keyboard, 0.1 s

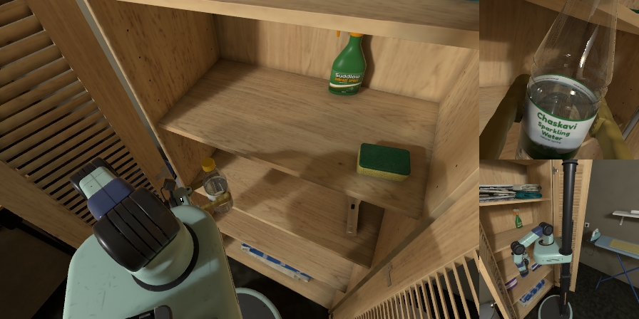R -119 603 379, 89 0 45, 45 0 -89, 57. Camera 1611, -9 78 61, 99 11 0

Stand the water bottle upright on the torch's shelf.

> f11 x9
